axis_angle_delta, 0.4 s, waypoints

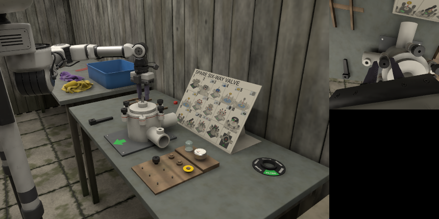R 711 59 929, 0 0 -100, 23 -97 0, 34. Base. Camera 50 -892 1310, 60 72 -37, 76 -65 -3

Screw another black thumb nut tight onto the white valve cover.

position: 0.0 0.0 0.0; rotation: 0.00 0.01 1.00 53.7
base: 0.0 0.0 0.0
